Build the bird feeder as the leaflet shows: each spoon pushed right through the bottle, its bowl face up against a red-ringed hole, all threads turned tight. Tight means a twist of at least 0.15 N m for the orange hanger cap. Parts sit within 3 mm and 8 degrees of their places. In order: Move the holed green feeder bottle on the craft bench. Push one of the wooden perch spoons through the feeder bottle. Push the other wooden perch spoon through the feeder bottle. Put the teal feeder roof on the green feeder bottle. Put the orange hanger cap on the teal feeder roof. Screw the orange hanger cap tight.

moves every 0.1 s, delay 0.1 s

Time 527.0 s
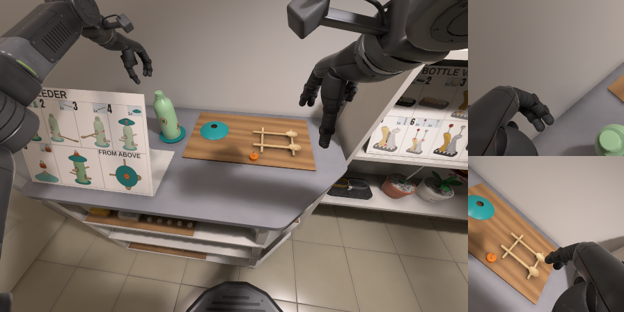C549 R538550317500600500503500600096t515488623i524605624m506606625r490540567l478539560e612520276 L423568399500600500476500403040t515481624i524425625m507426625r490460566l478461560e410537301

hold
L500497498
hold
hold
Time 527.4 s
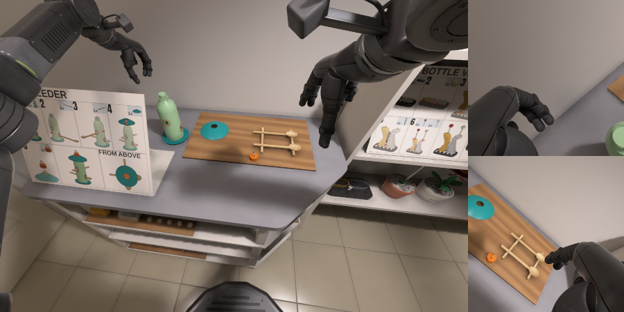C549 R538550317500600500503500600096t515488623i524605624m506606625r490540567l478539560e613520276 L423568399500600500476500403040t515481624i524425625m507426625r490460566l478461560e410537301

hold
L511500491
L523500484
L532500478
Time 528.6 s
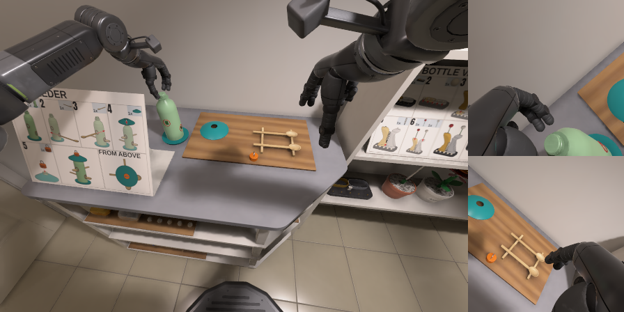C549 R538550317500600500503500600096t515488623i524605624m506606625r490540567l478539560e612520276 L440576388500600500476500403040t515481624i524425625m507426625r490460566l478461560e400539295

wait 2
Lt500498501i500501501m500502501
Lt500496501i500504501m500504501
Lt500495500m500505500
Lt500494500i500506500m500506500
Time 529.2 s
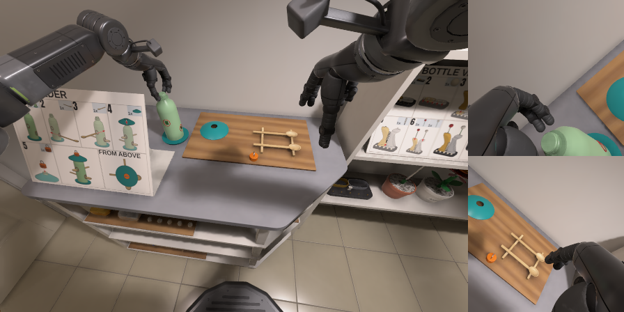C549 R538550317500600500503500600096t515488623i524605624m506606625r490540567l478539560e612520276 L440577388500600500476500403037t515479625i524426626m507427626r490460566l478461560e399540295

Lt500495500i500507500m500506500
Lt500496500i500507500m500505500
Lt500495500i500506500m500506500
Lt500500499i500507500m500501500
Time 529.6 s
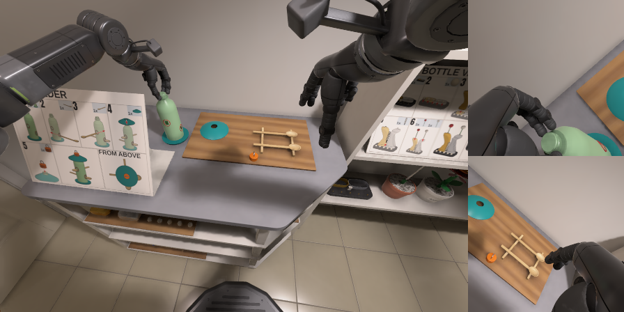C549 R538550317500600500503500600096t515488623i524605624m506606625r490540567l478539560e612520276 L440577388500600500476500403024t515473625i524434626m507434626r490460566l478461560e399540295

Li500507499
Li500507500
Lt500494499i499502499m499504499
Lt501488498i499502499m499506498r500500498l501500498
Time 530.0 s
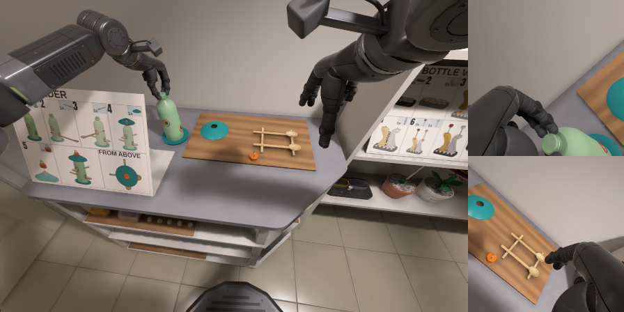C549 R538550317500600500503500600096t515488623i524605624m506606625r490540567l478539560e612520276 L440577388500600500476500403022t515475624i524441626m507435626r490460566l478461560e399540295

Lt501483496i499504497m499507497r500500497
Lt501487497i499504498l501499497
Lt501489497i499505498r500500497l501500497
Lt501489498r500500497
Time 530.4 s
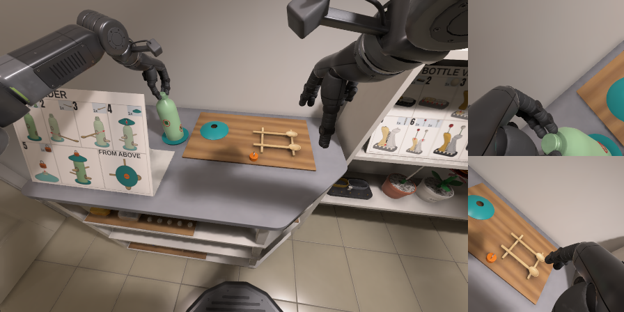C549 R538550317500600500503500600096t515488623i524605624m506606625r490540567l478539560e612520276 L440577388500600500476500403020t515473624i524440625m506436626r490460563l479460557e399540295

Ll500500498
Lr500500497l500500498
Li499506498m500503499l500500498
R500501500t500503501i500494501m500497500 L500498499
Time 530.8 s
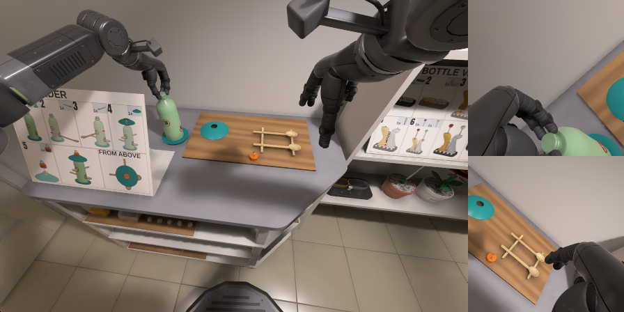C549 R538550317500600500503500600096t515488623i524605624m506606625r490540567l478539560e612520276 L440577388500600500476500403018t515472624i524440625m506438625r490460559l479461554e399540295

R502510508t500508501i500489501m500492500 L500493499r500499498l500499498
R504520518500501500500t500512501i500486501m500488500 L501486499
R506530527500502500500t500511501i500488500m500488500 L501476499
R507536532501502500500t500512500i500489500m500488500 L503470497500498500500t502490497r500499499l500499499
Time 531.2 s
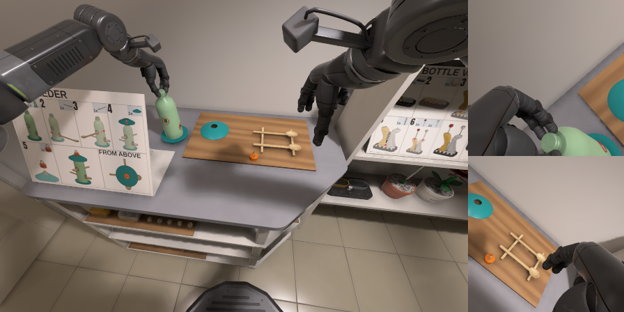C549 R539555322500600499504501600082t515497624i524593626m506597625r490540567l478539560e613523277 L440574388500600500476500403018t515472624i524440625m506438625r490459558l479460552e400539295

R508539534501502500500t500512500i500489500m500488500 L511471492500493500500t502488497i499507498m500504499
R508539534501502500500t500511500i500489500m500488500e498520509 L520476486500487500500t502487496r499499499l500499499
R507538534501502500500t500511500i500489500m500488500e497518509 L526486482500483500500t502486496i498508498m500505498r499499499
R507539535501502500500t500510500i500488500m500488500e496519510 L527493480500482500500e508485500
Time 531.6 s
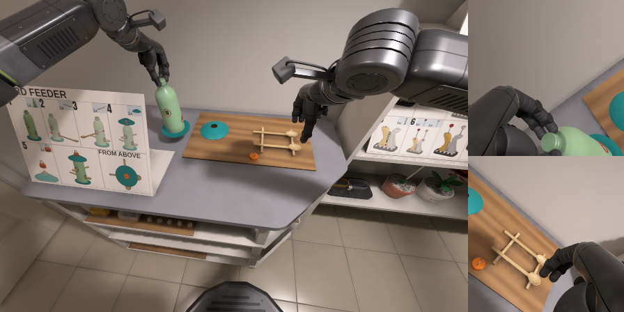C549 R541571337500600499507501600055t515511625i524579626m506582625r490540567l478539560e613531281 L446563384500600500489500401017t515471624i524439626m506438625r490458557l478459551e401533295

R507539535501502500500t500510500i500488500m500488500e494521511 L527498480500482500500i498509497r500498499
R507539535501503500500t500509500i500494500m500488500e493520511 L527498480500482500500
R507539535t500510500i500495500m500495500e492520511 L528499479500481500500
R507539535501502500500t500502500i500499500m500498500e491520511 L527498478500481500500
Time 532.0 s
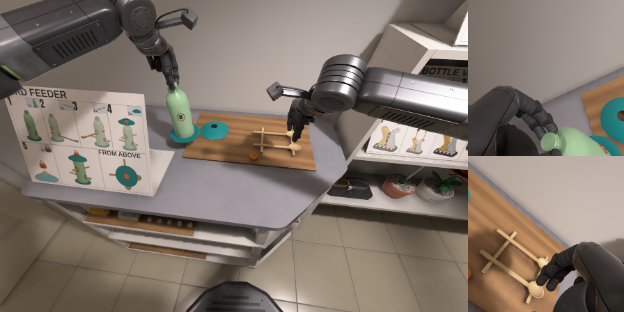C549 R545590353500600499510500599028t515524625i524567626m506566625r490540567l478539560e610541287 L458563376500600501518501402017t515471624i524439626m506438625r490457556l478458551e406527296

R507538533501502500500t500507498i500494498m500496498r500500499l501500499e488519512 L525499476500482500500
R505537530501502500500t500502500i500499500m500497500l501500500 L524499473499482500500
R503533521t500505499i500497499m500498499 L523499470499481500500
R501526510t501511497i499495499m500496499r500500497l500500498 L523500469499481500500
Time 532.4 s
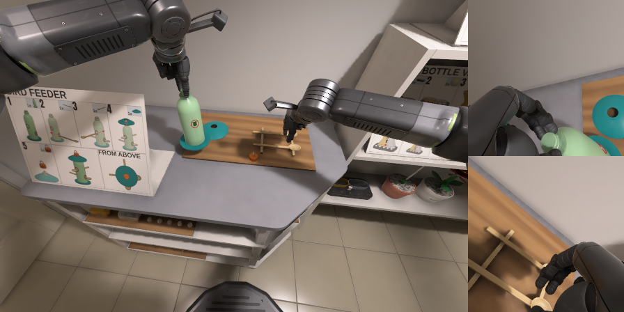C549 R547606365501600499512501599020t515528624i524564625m506564625r490540566l479539559e605549291 L468563365500600500543500410017t515471624i524439626m506438625r490457556l478458551e413523298

R501514503t500501500i500501500m500500501r500499500l500500501 L522500466500482500500
Rt500502500i500500501m500499500r501500500l500500499 L521500463500482500500e520487502
Rt499495502i501504501m500502501r500500501l500500501 L519501461499482500500e521479498
R499498499 L519502460499482500500e525473495
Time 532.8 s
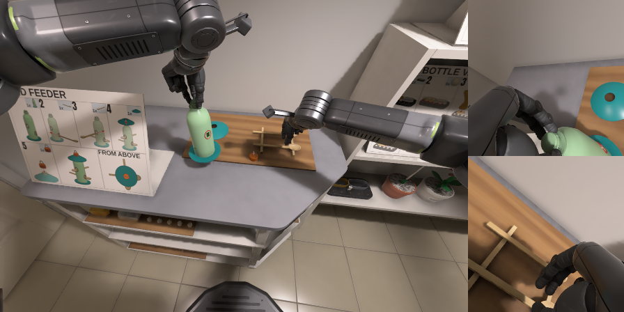C549 R547610366500600500513500599015t515532623i523563625m506563625r490540566l479539559e605551291 L476564353500600501563501422017t515471624i524439626m506438625r490457556l478458551e419520299

L518504461499482500500e526472493
L516508465499484500500e527474492
L510515477499489500500e519484495
L504520489e510497500
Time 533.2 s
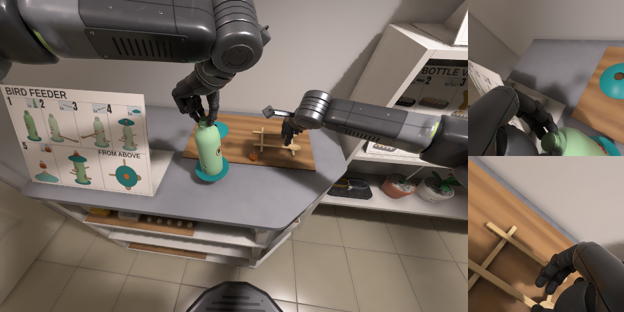C549 R547610367500600500513500599019t515530624i524564625m506564625r490540566l479539559e604551291 L483567338500600501579501439017t515471624i524439626m506438625r490457556l478458551e429509296

L500514496
L499505499
hold
hold
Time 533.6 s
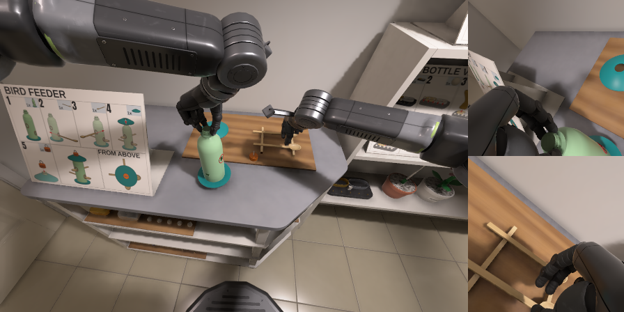C549 R547609366500600500513500599019t515530624i524564625m506564625r490540566l479539559e605551291 L484572337500600500580500441017t515471624i524439626m506438625r490457556l478458551e431508296

hold
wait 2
R499498498 L498499500
hold
L499499499
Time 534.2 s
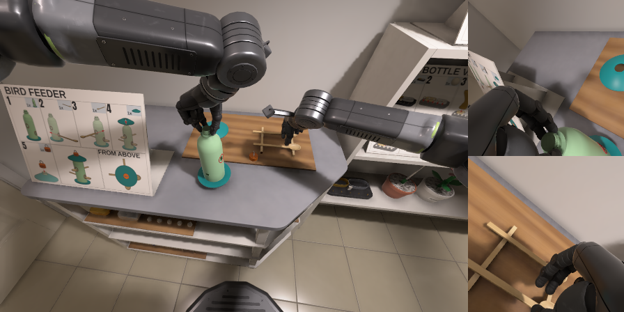C549 R547609366500600500513500599019t515530624i524564625m506564625r490540566l479539559e605551291 L483572337500600500580500441017t515471624i524439626m506438625r490457556l478458551e431508296

hold
hold
L500503498501500501500
L500508498502501501500
L500509499502501501500
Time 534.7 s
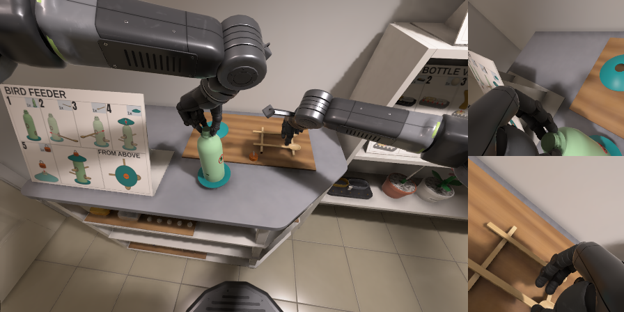C549 R547609366500600500513500599019t515530624i524564625m506564625r490540566l479539559e605551291 L484573337499600500580501440017t515471624i524439626m506438625r490457556l478458551e431508296

L500507499
L500506499
L499505499
L499502499
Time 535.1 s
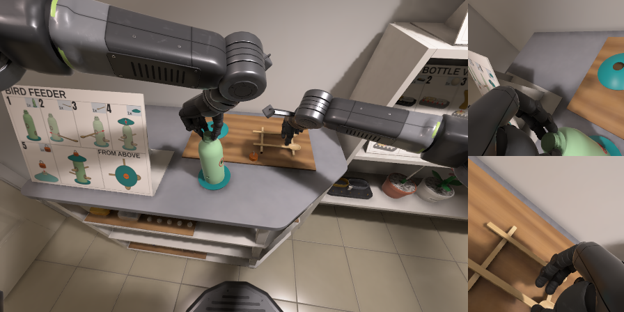C549 R547609366500600500513500599019t515530624i524564625m506564625r490540566l479539559e605551291 L484577337498600502580502440017t515471624i524439626m506438625r490457556l478458551e432510298

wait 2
Lt500493499i499504499m500503499
L499499499t500501500i500501500m500501500
Li500499500m500499500
Lt500501500i500498500m500498500
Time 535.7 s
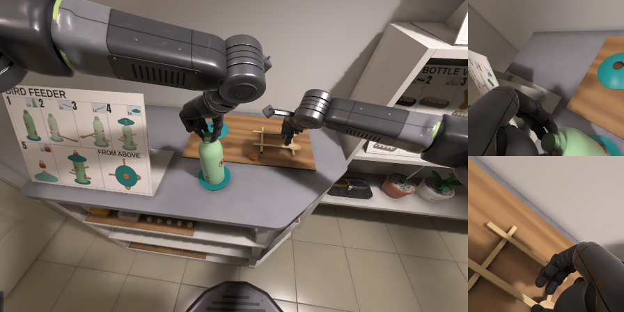C549 R547609366500600500513500599019t515530624i524564625m506564625r490540566l479539559e605551291 L484577337498600502580502440019t515473624i524439626m506438625r490457556l478458551e432510298

Lt500501500i500497500m500497500
Lt500502500i500497500m500497500
Lt500508500i500489500m500492500r500502503l500501503
Lt500508500i500489500m500491500r500501503
Lt500505500r500502506l501502506
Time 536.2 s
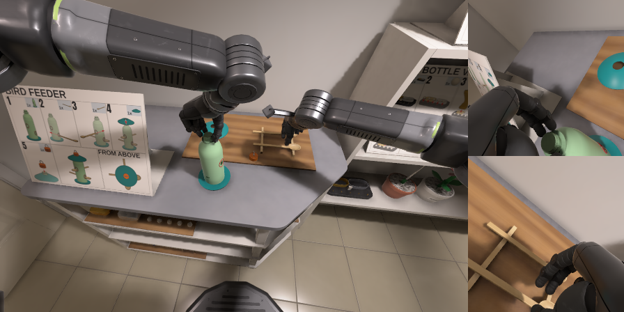C549 R547609366500600500513500599019t515530624i524564625m506564625r490540566l479539559e605551291 L484577337498600502580502440031t515477624i524431626m506431625r490458557l478459552e432510298

Lr500501504
Ll500500503
Lm501499500r500500502l500500502
R499502500500501500500 L499494499r500500502l500500502
R499509500 L499485499r500500502l501501502
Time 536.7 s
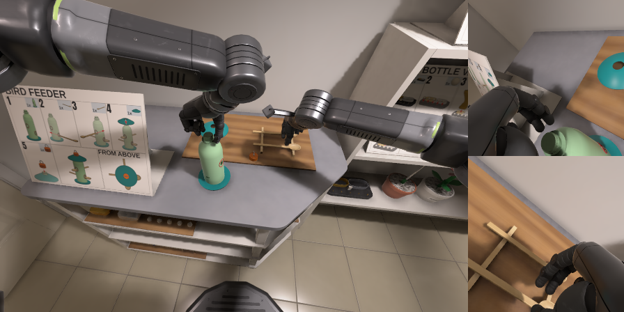C549 R547609366500600500513500599019t515530624i524564625m506564625r490540566l479539559e605551291 L484577337498600502580502440040t515481624i524425626m506426625r490459562l478460557e432510298

R498514500 L499474499r500500502e503483490
R499514499 L499466499e504475484
R499512499 L493461496501503500500e494476482
R500511499 L480461492500507500500r500501501e476482480
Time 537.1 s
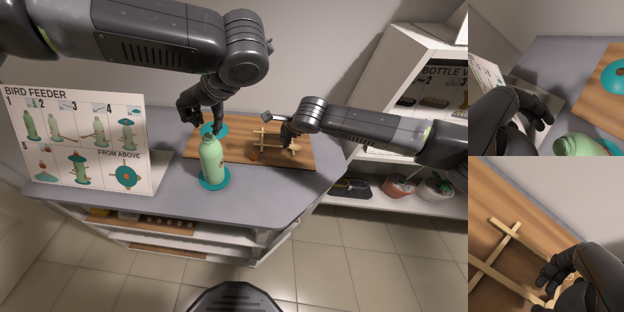C549 R547615366500600500513500599019t515530624i524564625m506564625r490540566l479539559e604554292 L484566337498600502580503440040t515481624i524425626m507426625r490459565l479461559e431502292

R499508500 L465466488500511500500
R498504499 L454476485499513500500
L450482484499515500500
L449484483499515500500
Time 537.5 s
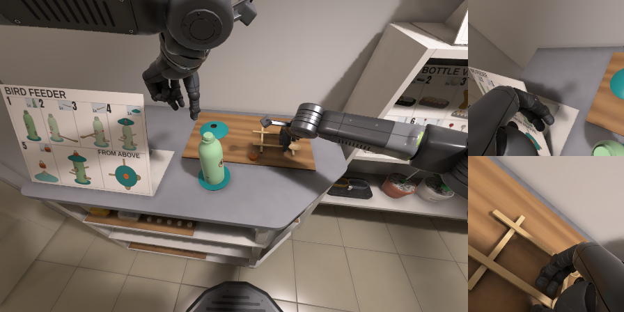C549 R546618367500600500514500599019t515530624i524564625m506564625r490540566l479539559e603555292 L471555333499600502571502429040t515481624i524425626m507426625r490460566l479461559e417499285

L450485483500515500500e443513466
L450484483500516500500e445518462
L451485483499516500500e448527464
L450485483499516500500e453534465
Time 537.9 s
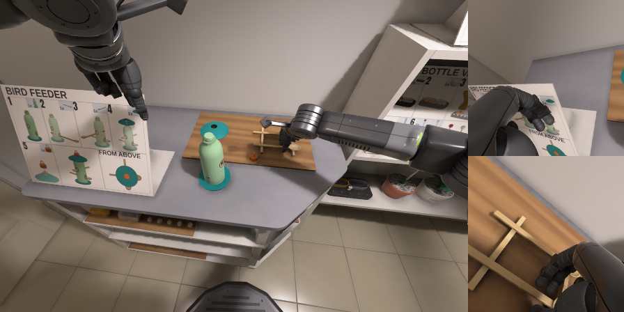C549 R547618367500600500514500599019t515530624i524564625m506564625r490540566l479539559e604556292 L448548326499600502551502414040t515481624i524425626m507426625r490460566l479461559e387508267

L451485484499515500500
L453485484499515500500
L459486485499513500500
L467489488500510501500
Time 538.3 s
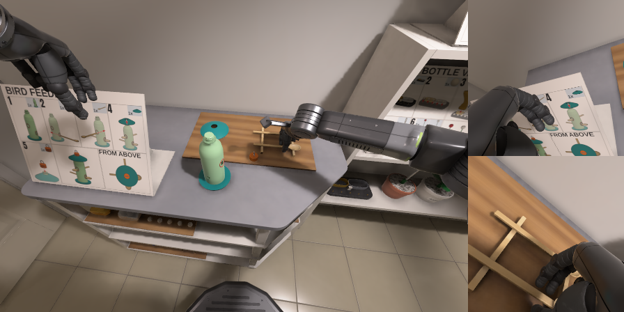C549 R547618367500600500514500599019t515530624i524564625m506564625r490540566l479539559e604555292 L431543320500600501533500406040t515481624i524425626m507426625r490460566l479461559e375519256

L478492492500507501500
hold
L499498498
hold
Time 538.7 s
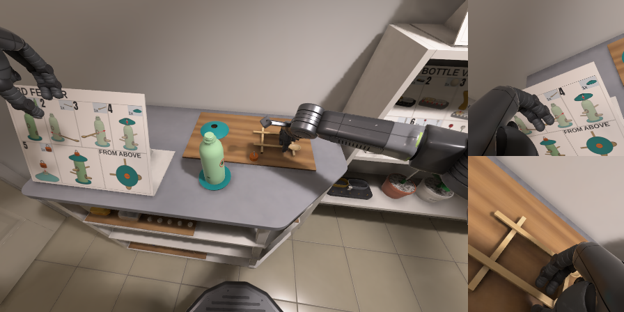C549 R547618367501600500514500599019t515530624i524564625m506564625r490540566l479539559e604555292 L421540317500600500523500403040t515481624i524425626m507426625r490460566l479461559e370526249

hold
hold
hold
R502498499 L503498499
hold
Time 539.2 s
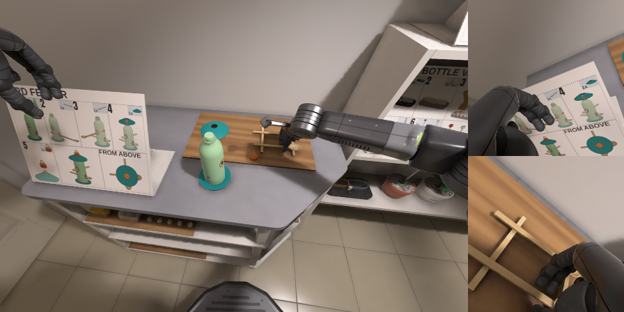C549 R547618367501600500514500599019t515530624i524564625m506564625r490540566l479539559e604555292 L421540317500600500523500403040t515481624i524425626m507426625r490460566l479461559e370526249

hold
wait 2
R500500500
hold
hold
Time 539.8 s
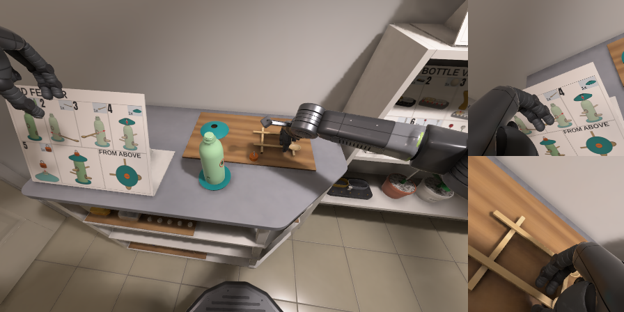C549 R547618367500600500514500599019t515530624i524564625m506564625r490540566l479539559e604556292 L421540317500600500523500403040t515481624i524425626m507426625r490460566l479461559e370526250

R501499499
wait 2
Rt500505500i500495500m500495500
hold
Rt500505500
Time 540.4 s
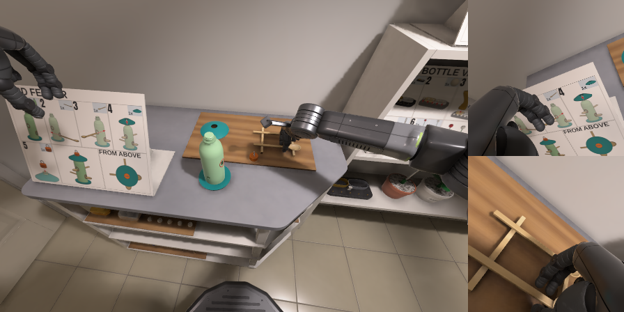C549 R547618367500600500514500599012t515533624i524561625m506560625r490540566l479539559e604556292 L421540317500600500523500403040t515481624i524425626m507426625r490460566l479461559e370526249

Rt500505500i500495500m500495500
Rt500504500i500495500m500495500
Rt500501500i500495500m500498500
Rt500504499i499499499m500499499
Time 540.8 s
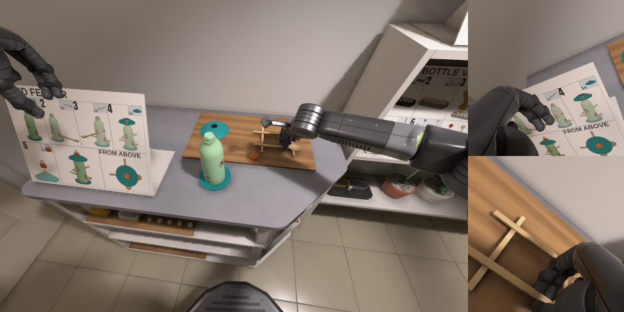C549 R547618367500600500514500599007t515535625i525557626m506557626r490540566l479539559e604556292 L421540317500600500523500403040t515481624i524425626m507426625r490460566l479461559e370526250

Rt501509497i499498499m500498498r500500498l500500498
R501496499r500500497l501500497
R501490499t501509497i499496499m500496498
R499483499500499500500t501507498r500500497l501501497e501489500
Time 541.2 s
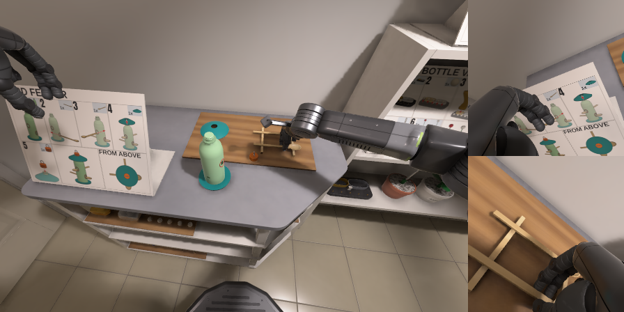C549 R547618367500600500514500599006t515537624i524558626m506558625r490540563l479539557e604555292 L421540317500600500523500403040t515481624i524425626m507426625r490460566l479461559e370526249

R497477500500497500500i499495498m500495498r500500497
R492478501500493500500l500500498
R486485503500488501500r500501497l500500498
R481492505500483501500
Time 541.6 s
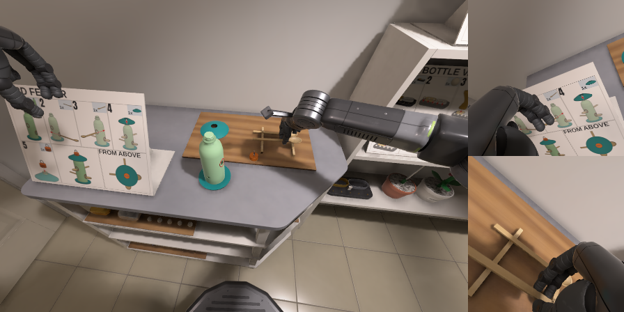C549 R544609368500600500504500600006t515536624i524557625m507557625r490540560l479540554e604551292 L421539317500600500523500403040t515481624i524425626m507426625r490460566l479461559e370526250

R479496505500482500500
R479498505500481500500r500501499l500501499
R479499505500481500500
R479499505500482500500e489500506
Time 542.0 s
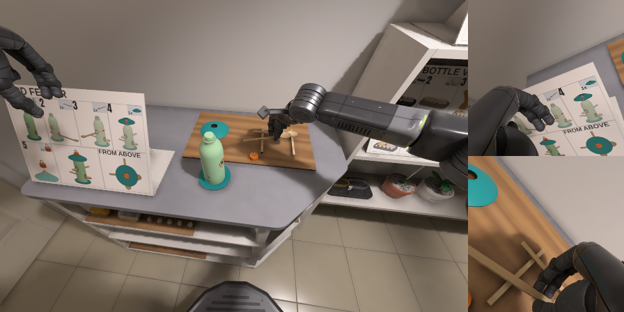C549 R536608370500600500481500598006t515536624i524557625m507557625r490541558l478541553e601551294 L421539317500600500523500403040t515481624i524425626m507426625r490460566l479461559e370526249

R479500505501482501500t500508498r500501499e488500507
R480499505501482501500
R480500505500482500500
R479499505500481500500
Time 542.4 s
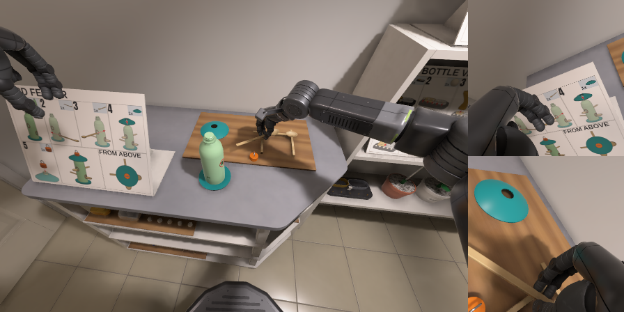C549 R527609372500600500456500590006t515536625i524557625m507557625r490542558l478541553e596552297 L421540317500600500523500403040t515481624i524425626m507426625r490460566l479461559e370526249

R479500505500481500500
R479499505500481501500
R480499505500482501500
R480500504501482500500
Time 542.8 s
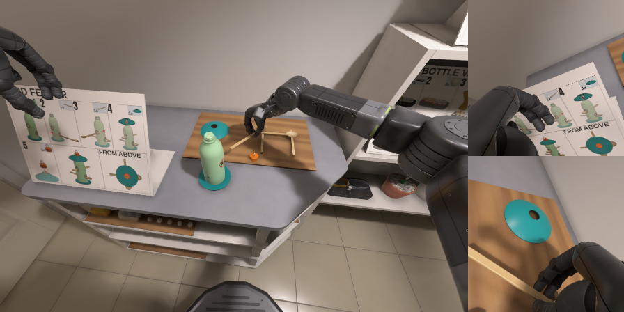C549 R518609375500600499433500575006t515536625i524557625m507557625r490542557l478541553e589555300 L421540317500600500523500403040t515481624i524425626m507426625r490460566l479461559e370526249

R479500504501481500500
R478501503500481500500
R478502501500483500500
R479504495501487500500
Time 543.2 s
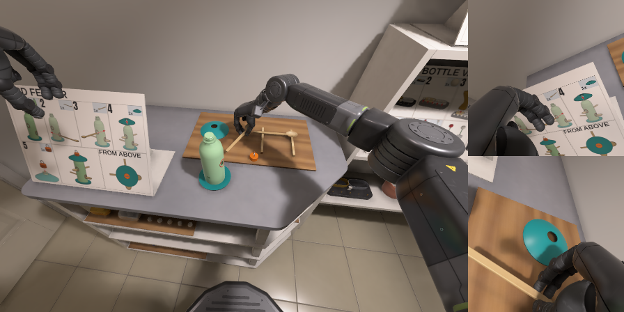C549 R509609377500600500416500555006t515536625i524557625m507557625r490542557l478541553e579558304 L421540317500600500523500403040t515481624i524425626m507426625r490460566l479461559e370526249

R483508487e494503501
R490507486
R497503492
R500501497
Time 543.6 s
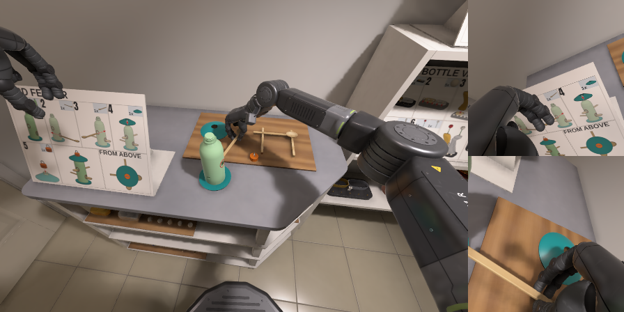C549 R503613373500600501412500547006t515536625i524557625m507557625r490542557l478541553e575560305 L421540317500600500523500403040t515481624i524425626m507426625r490460566l479461559e371526249

hold
hold
R500498497
R499498496501499501500
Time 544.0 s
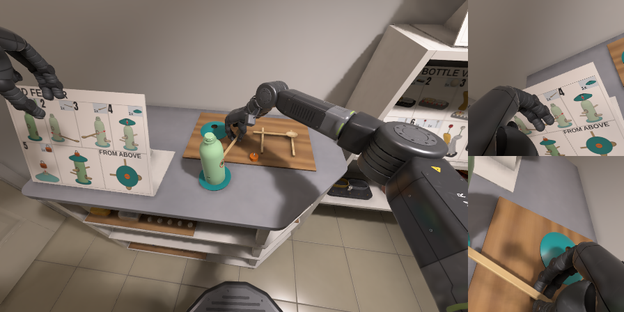C549 R502613373500600500412500548006t515536625i524557625m507557625r490542557l478541553e575561304 L421540317500600500523500403040t515481624i524425626m507426625r490460566l479461559e371526249

R499499495t501509497i499497499m499497499
R499499494500499500500
R499499493
R498499493
